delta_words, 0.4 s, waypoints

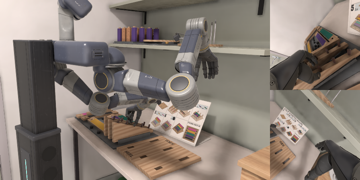R 296 151 980, 0 100 0, 66 0 75, 96, tips 15 -12 123, 21 106 124, 4 106 125, -13 107 122, -28 104 102. L -6 488 1302, -22 98 -2, 54 10 -83, 28, tips 15 -25 125, 24 -69 125, 7 -68 125, -10 -40 66, -22 -39 59. Base. Camera 604, 0 21 98, 100 -2 0

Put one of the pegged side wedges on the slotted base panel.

R right 0 L right 3 down 15 near 4 tipaway 0 close 1t500500500i500500500m500500500r500500500l500500500 B500500500
